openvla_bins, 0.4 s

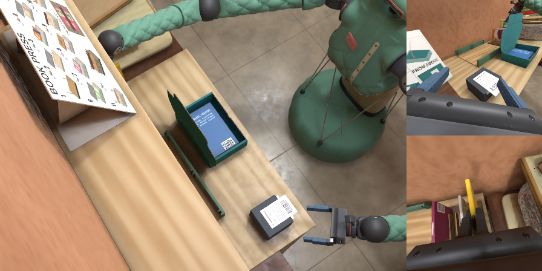R -427 -197 1751, -51 59 62, -55 -78 30, 10. L 356 297 1582, -95 -3 31, 23 -75 62, 110. Base. Camera 1776, -2 -36 -93

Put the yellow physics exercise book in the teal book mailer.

171 92 92 136 105 107 11 128 128 128 128 128 128 255 128 128 128
